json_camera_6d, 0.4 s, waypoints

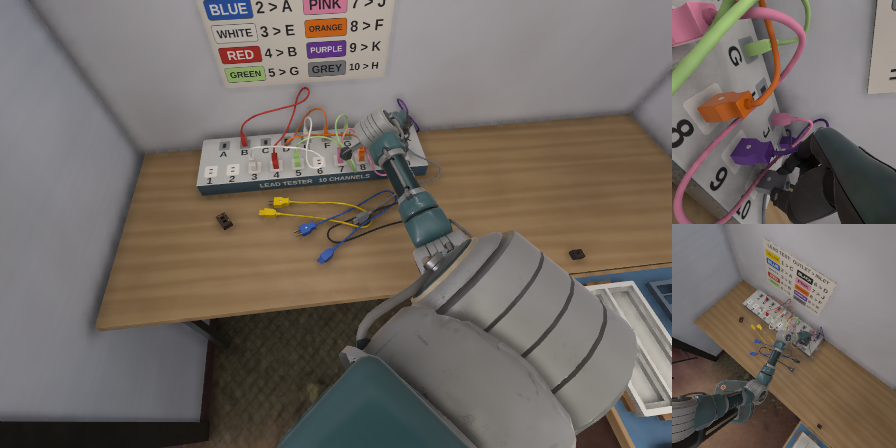R 186 -220 861, 64 33 69, -12 -85 51, 3, tips 14 34 124, 16 59 126, 7 45 63, -10 43 56, -22 42 51. Base. Head -45 57. Camera 692, 0 -54 -84
{"arm": {"position": [0.186, -0.220, 0.861], "rotation": [-0.760, 0.411, 0.504, -0.119, -0.849, 0.514], "gripper": 0.003, "thumb": [0.014, 0.034, 0.124], "index": [0.016, 0.059, 0.126], "middle": [0.007, 0.045, 0.063], "ring": [-0.010, 0.043, 0.056], "little": [-0.022, 0.042, 0.051]}, "base": [0.000, 0.000, 0.000], "head": [-0.783, 1.001]}

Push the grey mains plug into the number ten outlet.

{"arm": {"position": [0.188, -0.201, 0.875], "rotation": [-0.767, 0.413, 0.491, -0.118, -0.843, 0.525], "gripper": 0.000, "thumb": [0.020, 0.071, 0.104], "index": [0.024, 0.020, 0.102], "middle": [0.007, 0.045, 0.063], "ring": [-0.010, 0.043, 0.055], "little": [-0.021, 0.041, 0.052]}, "base": [0.000, 0.000, -0.001], "head": [-0.782, 1.001]}
